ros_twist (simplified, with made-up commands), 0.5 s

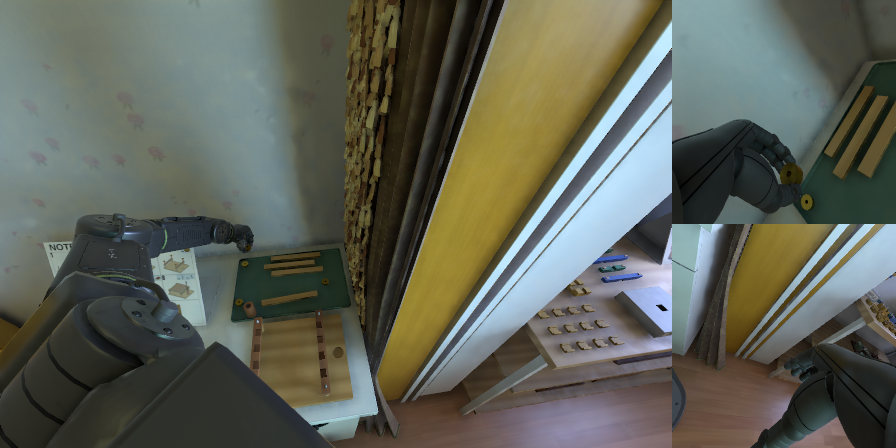R 223 -259 733, -9 -3 -100, 95 29 -10, 81, tips 13 -10 103, 18 89 104, 3 90 105, -11 90 102, -24 88 86. L 421 635 909, 0 0 -100, -92 -40 0, 16, tips 12 -23 104, 20 -52 105, 5 -51 105, -8 -36 47, -18 -35 42. Base. Head 35 45. Camera 118 49 1596, 58 41 -70, 58 -81 0

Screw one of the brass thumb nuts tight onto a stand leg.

right_twist: {linear: {x: 0.000, y: 0.000, z: 0.000}, angular: {x: 0.00, y: 0.00, z: 0.00}}
right_gripper: {position: 0.081}
right_thumb: {thumb_x: 0.000, thumb_y: 0.000, thumb_z: 0.000}
right_index: {index_x: 0.000, index_y: 0.000, index_z: 0.000}
right_middle: {middle_x: 0.000, middle_y: 0.000, middle_z: 0.000}
right_ring: {ring_x: 0.000, ring_y: 0.000, ring_z: 0.000}
right_little: {little_x: 0.000, little_y: 0.000, little_z: 0.000}
left_twist: {linear: {x: -0.043, y: -0.046, z: -0.006}, angular: {x: -0.01, y: 0.02, z: -0.03}}
left_gripper: {position: 0.001}
left_thumb: {thumb_x: 0.000, thumb_y: 0.000, thumb_z: 0.000}
left_index: {index_x: 0.000, index_y: 0.000, index_z: 0.000}
left_middle: {middle_x: 0.000, middle_y: 0.000, middle_z: 0.000}
left_ring: {ring_x: 0.000, ring_y: 0.000, ring_z: 0.000}
left_little: {little_x: 0.000, little_y: 0.000, little_z: 0.000}
cmd_vel: {linear: {x: 0.000, y: 0.000}, angular: {z: 0.000}}
head: {pan: 0.00, tilt: 0.00}
